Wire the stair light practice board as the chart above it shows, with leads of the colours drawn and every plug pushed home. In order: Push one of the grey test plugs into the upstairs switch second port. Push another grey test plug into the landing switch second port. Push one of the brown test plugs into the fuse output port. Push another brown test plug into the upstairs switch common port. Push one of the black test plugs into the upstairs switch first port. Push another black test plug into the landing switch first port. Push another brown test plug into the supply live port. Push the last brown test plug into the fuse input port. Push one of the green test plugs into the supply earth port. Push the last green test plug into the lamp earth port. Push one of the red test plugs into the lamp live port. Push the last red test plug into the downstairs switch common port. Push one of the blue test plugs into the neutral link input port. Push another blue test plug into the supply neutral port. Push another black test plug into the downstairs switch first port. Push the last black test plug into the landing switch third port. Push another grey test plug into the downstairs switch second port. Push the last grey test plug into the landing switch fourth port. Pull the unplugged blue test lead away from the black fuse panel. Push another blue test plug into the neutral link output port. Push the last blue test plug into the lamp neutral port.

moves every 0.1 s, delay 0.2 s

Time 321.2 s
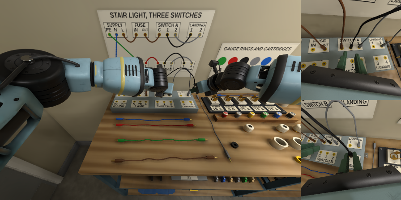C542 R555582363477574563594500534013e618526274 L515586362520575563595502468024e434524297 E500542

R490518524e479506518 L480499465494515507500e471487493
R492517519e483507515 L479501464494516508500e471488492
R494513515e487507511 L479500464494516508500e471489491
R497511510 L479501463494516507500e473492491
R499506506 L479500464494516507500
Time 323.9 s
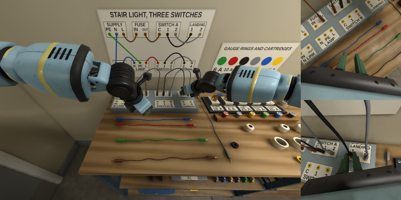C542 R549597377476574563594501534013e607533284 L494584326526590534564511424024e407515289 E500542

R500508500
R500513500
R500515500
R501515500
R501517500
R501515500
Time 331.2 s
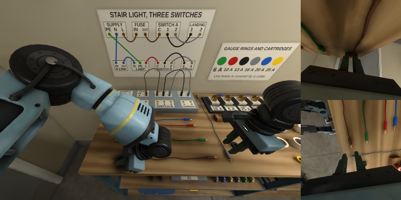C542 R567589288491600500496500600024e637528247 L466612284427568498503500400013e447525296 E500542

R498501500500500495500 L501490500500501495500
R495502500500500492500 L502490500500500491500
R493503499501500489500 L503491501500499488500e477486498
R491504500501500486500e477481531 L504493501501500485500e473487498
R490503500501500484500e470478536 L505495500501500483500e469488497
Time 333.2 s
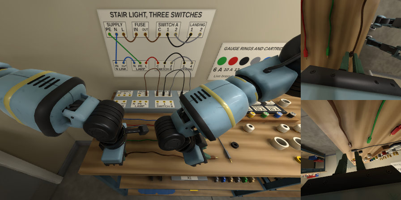C542 R550600287573568502497500600024e572518294 L473601285500600500503500400013e401517287 E500542

R500502500
hold
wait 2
R504504500500500500496
R509508500500499500500
R515514500
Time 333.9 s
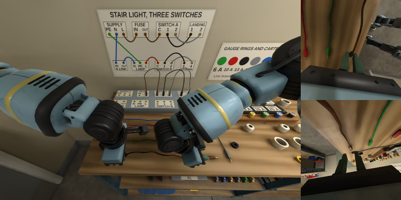C542 R550602287573568502496500600024e572520294 L473601285500600500503500400013e401517287 E500542

R519517500500499500500
R518517501
R515514501e507506500
R510510500
R506506500
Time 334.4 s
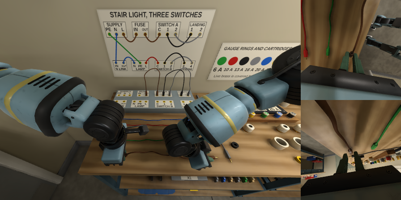C542 R559610288573568503495500600020e578524294 L473601285500600500503500400013e401517287 E500542

R503503500
hold
hold
R501501500500500500481
hold
hold
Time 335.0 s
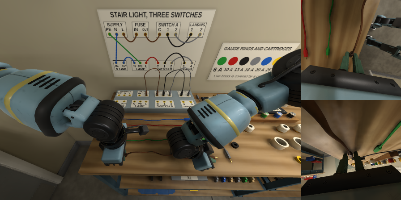C542 R561612288573568504495500600020e579524294 L473601285500600500503500400013e401517287 E500542

L500500500
hold
R500497500
R499493500
R498488500
R497484499
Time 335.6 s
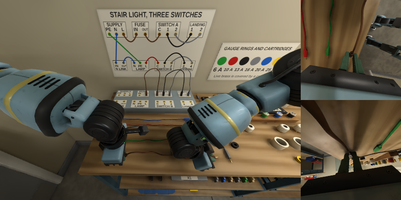C542 R561611288573568504495500600013e579523294 L473601285500600500503500400013e401517287 E500542

R497486500
R498490500
R499495500
hold
hold
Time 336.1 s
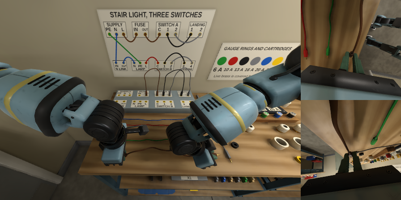C542 R560605288573568504495500600013e580519293 L473601285500600500503500400013e401517287 E500542

R498497502501501501500 L500497502500499500500
R496493503501501502500 L501494505501498499500
R492491507503503504500 L501491511502496497500
R489490511505505506500 L500491516503493496500
R485491516506507509500 L498491523504490495500
R482492519507508512500 L497492529505488493500
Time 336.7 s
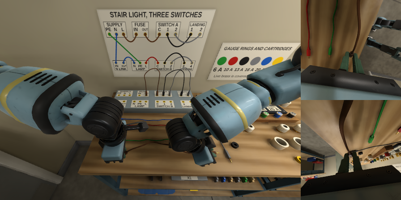C542 R557602290570571504498497600013e581517292 L473598288503600502507502400013e398517286 E500542

R482493521509509513500e509493494 L496492533505487492500e484501491
R481494522509510514500e509494495 L495493534506486492500e486501491
R481494522509510514500e509496496 L495494535506486492500e487503492
R481494522509510514500 L495494535506486492500
R481495523509510513500 L495494535506485492500
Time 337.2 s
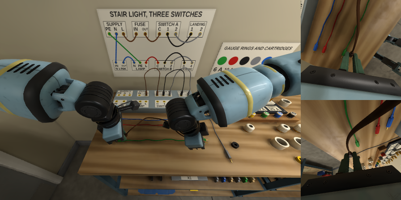C542 R548597300553585505517484597013e586513289 L471594304514598513531508405013e391517281 E500542

R481494523509510513500 L495494535506485492500
R481494523509509514500 L495494536506486492500
R481494523509509514500 L494494536506486492500e496504498
R481494523509510513500 L494493535506486492500e496503498
R481493523509510513500 L494493535506486492500e498502499
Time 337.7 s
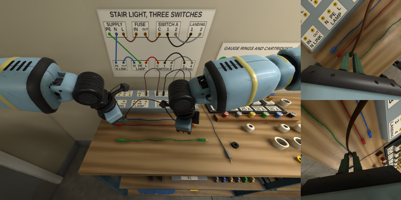C542 R537594313532594512539475589013e590514288 L469590323523593528556511418013e386521279 E500542

R481492523509509514500 L494493536506486492500
R481493523509509514500 L494494536506485492500
R481492524509510513500e501500500 L494493535506485492500
R481493524509510513500e499501501 L494493535506486492500
R481492524509509514500e500503501 L494493535506486492500
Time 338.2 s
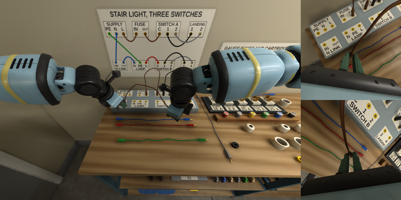C542 R527590325511596524561474575013e591515288 L465587343526586544578508438013e386523280 E500542

R482493523509509514500e501504501 L494496534506487493500
R482491524509510514500 L495497534506488494500
R481491524509510513500 L497500532505489494500
R481491524509510513500 L499505529503492495500
R481491523509509514500 L502509527503495497500
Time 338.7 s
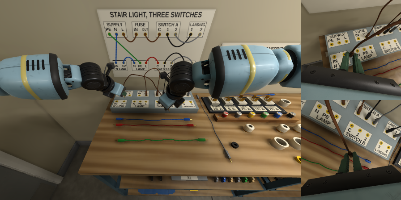C542 R517586338493592539579481558013e590518289 L462585361525577559591503459013e389527283 E500542

R482491524510509514500 L505513524502497499500
R483491523509509513500 L506515520501498499500e516509511
R485491521508509512500e493504504 L505514516e514506509
R487492518507508510500e493502503 L503512512
R491495512505505507500 L502508507
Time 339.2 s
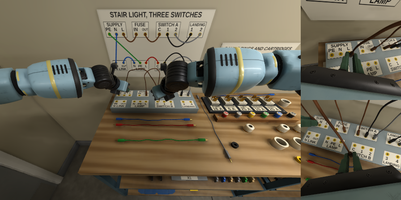C542 R507581351480580556591494541013e587521291 L464591374523574563594500466013e397532289 E500542

R494497508503503505500 L501505503
hold
L501500501
hold
hold
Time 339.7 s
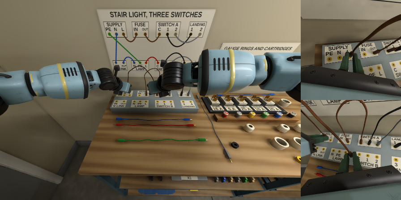C542 R504579356477574563594501534013e586522292 L465594377523574563594500466013e399533290 E500542

hold
L500502501
L499504502
L500504501
L500503501
L500503500
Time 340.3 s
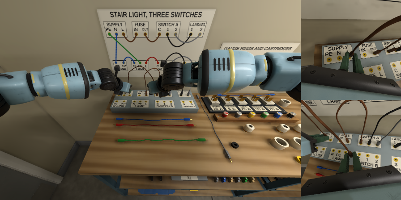C542 R504579356477574563594501534013e586522292 L465595378523574563594500466013e399534290 E500542

L500503500
L500504500
L500506500
L500506500
L500505500
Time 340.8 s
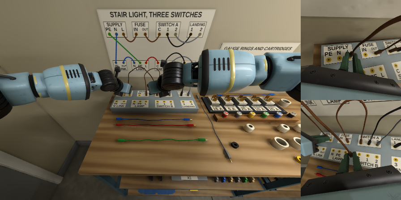C542 R504579356477574563594501534013e586522292 L465597378523574563594500466013e399536290 E500542

hold
R500500501
L500502500
hold
L500503500
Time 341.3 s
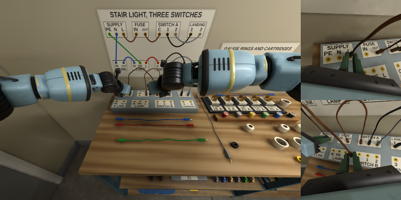C542 R504579356477574563594501534013e586522292 L465598378523574564594500466013e399536291 E500542

L500507500
L500512500
L500515500
L500515500
L500517500
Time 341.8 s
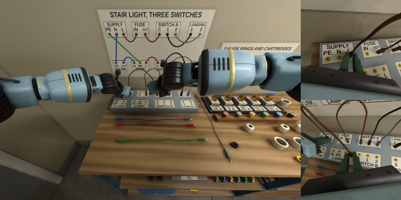C542 R504579356477574563594501534013e586522292 L465600378524573564594500466013e399538291 E500542

L500517500
L500515500
hold
L500511500
L500507500
L500503500
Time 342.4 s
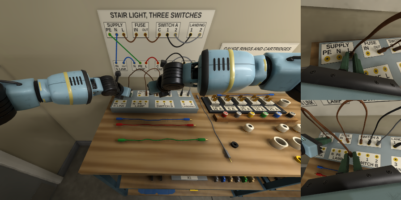C542 R504579356477574563594501534013e586522293 L465601378524572565594500466013e399539291 E500542

L501500500
L501499500
hold
hold
hold
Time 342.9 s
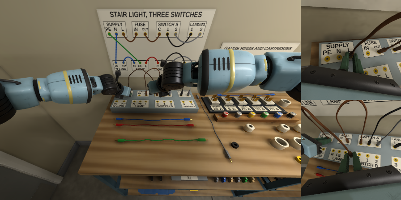C542 R504579356477574563594501534013e586522292 L465601378523574564594500466013e399538291 E500542

L500499500500500500510
L500499500500500500507e502495501
Le502495501
hold
hold
L499498498
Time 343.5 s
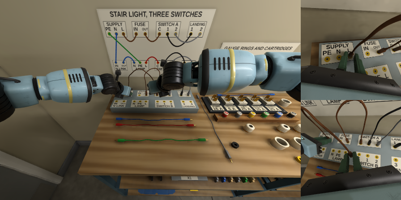C542 R504578356477574563594501534013e586522292 L465600378523573564594500466020e400536291 E500542

L498494495
L496488490
R499500500 L495482486500500500504
R495501502 L493477481499501501500
R489502505 L492474477499503502500
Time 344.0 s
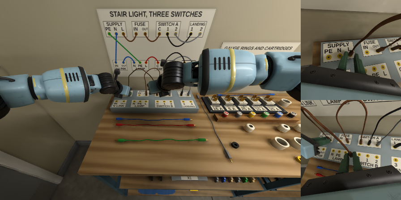C542 R504578356477574563594501534013e586522292 L464596375523574564594500466020e396534288 E500542

R481503510 L490476474498505502500
R474504514 L489481473497508503500e481485485
R469507518501500500500 L489488472496511505500e483486484
R468510521 L489495472495514507500
R472514522 L488500471494516508500
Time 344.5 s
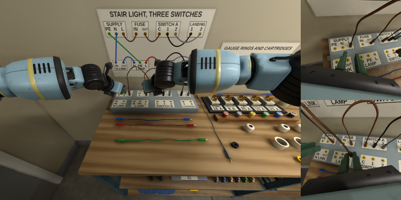C542 R495580361477575563594501534013e574525295 L459585362526576559590503457024e385526280 E500542

R478514523e469513504 L488498472494516508500
R486517521e474513503 L488500471494516508500
R491517519 L488500471494516508500
R494516516 L487500471494516508500
R495511512 L488499471494516508500
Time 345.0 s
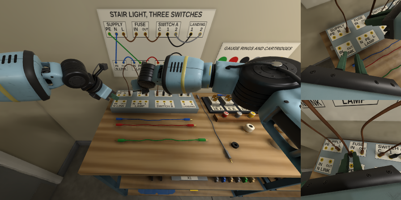C542 R483588373477574563594500534013e559533298 L453584346529586543573509433024e378524273 E500542

R497508507 L488500470494517508500
R499505504 L487500472494516507500e492495489
L489500477495513506500e494495491
L493500484497509505500
L496500491498505503500
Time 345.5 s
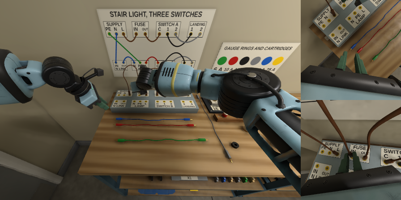C542 R481593378477574563594500534013e555537298 L446583331526593525549510413024e372523267 E500542

hold
hold
hold
R499502501
R499504502500500501500
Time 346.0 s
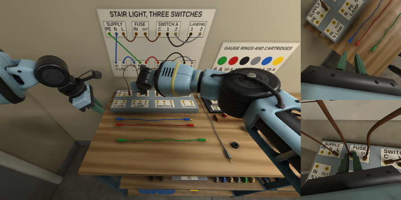C542 R481592377477574563594500534013e555537298 L444583327524595521543509410024e372522266 E500542

R499505501
R500504500
R500505500
R500506500
R500506500
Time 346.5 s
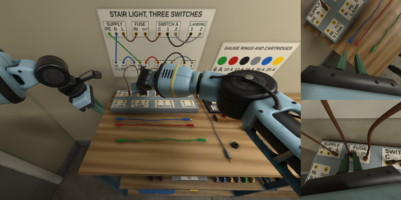C542 R481595378476574563594501534013e555539298 L444583327524595522543509410024e372522266 E500542

R500505500
R500503500
hold
R500502500
hold
R500503500
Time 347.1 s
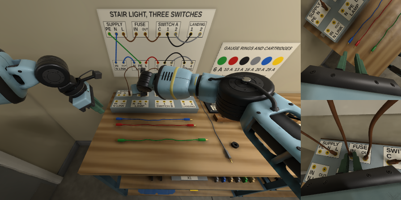C542 R481596378476573563594501534013e554540298 L444583327524595522543509410024e372522266 E500542

R500507500
R500512500
R500515500
R500515500
R500517500
R500518500
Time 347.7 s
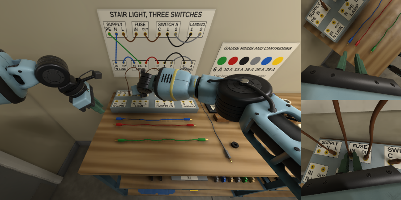C542 R481598378476573564594501534013e554542299 L444583328524595522543510410024e372523267 E500542

R500515500
hold
R500511501e496501499
R500506501
R500502500 L500501502
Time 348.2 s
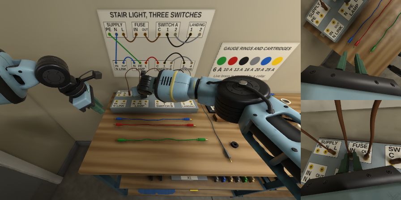C542 R481600379476572565594501534013e554542299 L444583328524595522543510410024e372523267 E500542

R500499500
R500498500
hold
hold
hold
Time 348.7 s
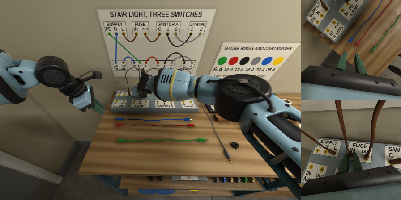C542 R481599378476574563594501534013e554541298 L444583328524595521543509410024e372522266 E500542

R500498500500500500510
R500498500500500500507
hold
hold
hold
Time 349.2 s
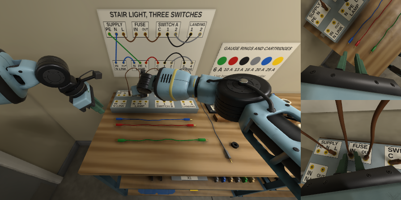C542 R481599378476574563594501534020e554541298 L444583328524595522543509410024e372523266 E500542

R501499498 L502501499499500502500
R502495495 L504502497499501504500
R504488490 L507503494498502507500
R507481486500500500504 L510504492497503511500
R510475481500499500500 L513504490496504514500
R513474477499498499500e525475497 L516505489495505516500
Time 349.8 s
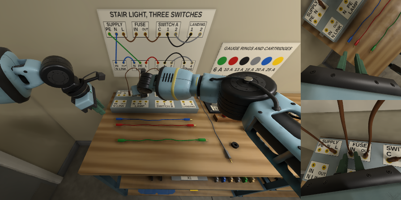C542 R482595375476574563594501534020e559537298 L446584326517597519541510409024e377520270 E500542

R518477474498495497500e529475495 L517505488494505516500
R524483472497492495500e535479493 L516505488494505517500
R530492472495488494500e539486492 L516505489495505517500
R534500472494485493500e540490491 L516505488495505517500
R537502472494484492500e541493489 L517503489494505516500
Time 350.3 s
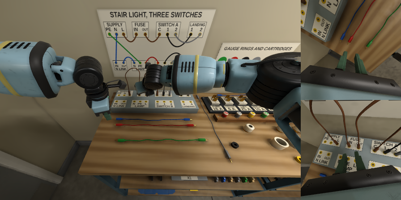C542 R491584362474576559590497543024e576526295 L455587320489599509529512405024e396513283 E500542

R538503471494483492500e540495487 L517504489494505516500
R538504472494483492500e538495485 L516504489495505517500e526497510
R538504472494483492500 L516504488495505517500e545501512
R538505471494483492500 L517504489494505518500e549501510
R538501472495483492500 L518501490495505517500e549501507
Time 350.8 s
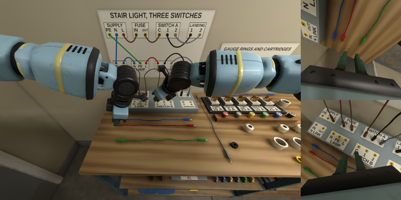C542 R511585346471586542573491568024e596523288 L463589313460592502516509402024e419511291 E500542

R539504471494484491500 L517504489494505516500e546505505
R538502471494484492500 L515504490495505516500e544510504
R538503472494483492500 L513509491496505514500e538514503
R539504472494483492500 L511516493496504511500e532516502
R539502472495484492500 L508519496497502507500
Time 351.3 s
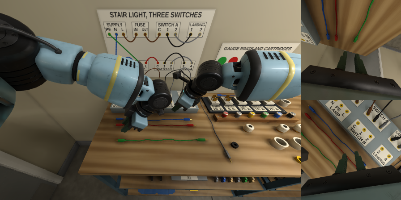C542 R532587331474593525547490588024e613523277 L472591308434575499505503400024e443515294 E500542

R539502472495484492500 L504521497499501504500
R539502472494483491500 L501519499
R538502473494484491500 L500514500
R535502475495486492500e516501480 L500507500500500500500
R530502479496488494500
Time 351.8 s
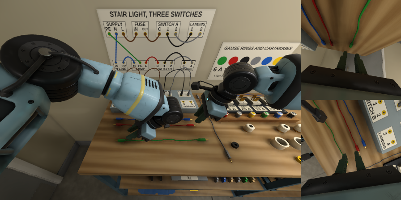C542 R553587315483598508516495598024e625525265 L475601306427568499502500400024e451522295 E500542

R521501485497491496500
R513501491497494497500
R506500496
hold
hold
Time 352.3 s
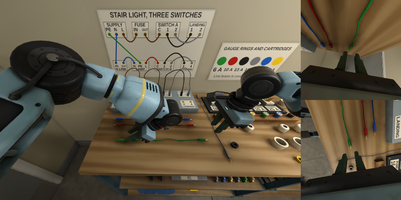C542 R565589307491600500499500600024e630527259 L475602306427568499501500400024e451523295 E500542

hold
L496504500500500500496
L491508500
L485514501
L481517501500501500500
L481517500
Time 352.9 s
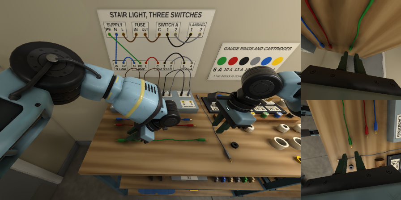C542 R565589307491600500499500600024e630526259 L473605306427568499501500400020e449525296 E500542

L484514500
L489510500
L493507500
hold
hold
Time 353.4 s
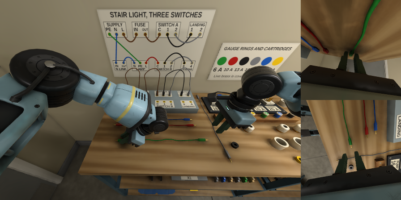C542 R565589307491600500499500600024e630526259 L464612306427568500501500400020e444528297 E500542

L500500500500500500481
hold
hold
hold
hold
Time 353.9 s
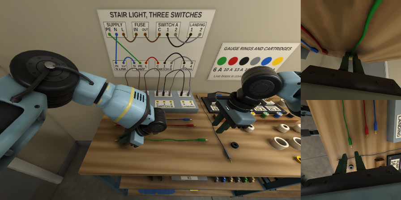C542 R565589307491600500499500600024e630526259 L464613306427568500501500400013e444528297 E500542

L500498500
L500495500
R499501500500500498500 L501492500500500497500
R498501500500500495500 L501490500500500494500e491487499
R495502500501500492500 L502490500500500491500
R493503500501500489500 L503491500500500488500
